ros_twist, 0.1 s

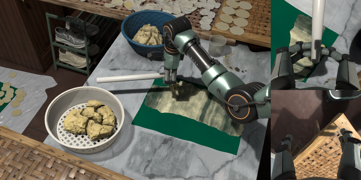R 410 -362 93, 0 0 -100, 0 100 0, 126, tips 0 -75 146, 12 74 147, -12 74 147. L 576 435 81, 6 8 -100, 94 -33 3, 13, tips 0 15 127, 12 -15 130, -12 -15 128. Camera -95 781 928, 60 -20 -77, -36 -93 -5

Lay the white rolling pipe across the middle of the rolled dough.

right_twist: {linear: {x: 0.000, y: 0.000, z: 0.000}, angular: {x: 0.00, y: 0.00, z: 0.00}}
right_gripper: {position: 0.126}
right_thumb: {thumb_x: 0.000, thumb_y: 0.000, thumb_z: 0.000}
right_index: {index_x: 0.000, index_y: 0.000, index_z: 0.000}
right_middle: {middle_x: 0.000, middle_y: 0.000, middle_z: 0.000}
left_twist: {linear: {x: -0.063, y: -0.058, z: -0.003}, angular: {x: 0.00, y: 0.00, z: 0.00}}
left_gripper: {position: 0.000}
left_thumb: {thumb_x: 0.000, thumb_y: 0.000, thumb_z: 0.000}
left_index: {index_x: 0.000, index_y: 0.000, index_z: 0.000}
left_middle: {middle_x: 0.000, middle_y: 0.000, middle_z: 0.000}
